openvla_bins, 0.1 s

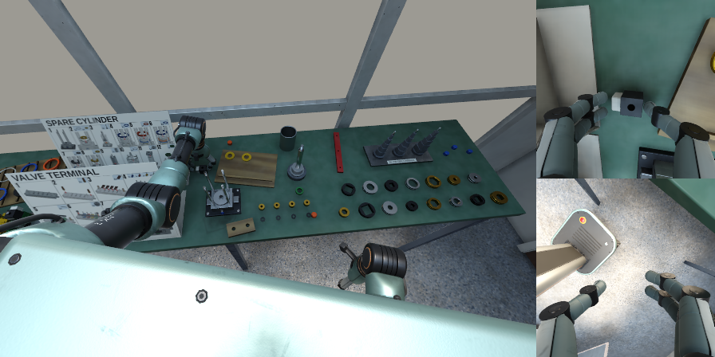R 258 301 680, 2 50 86, 77 -56 31, 53, tips 0 -36 145, 12 35 146, -12 35 146. L -282 -48 901, -16 51 84, 99 3 17, 49, tips 0 34 145, 12 -33 147, -12 -33 147. Base. Camera 788, 0 -51 -86

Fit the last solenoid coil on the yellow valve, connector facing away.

128 128 128 128 128 128 108 128 128 128 128 128 128 128 128 128 128 128 129 128 128 128 51 128 128 128 128 128 128 128 128 128 128 128 128
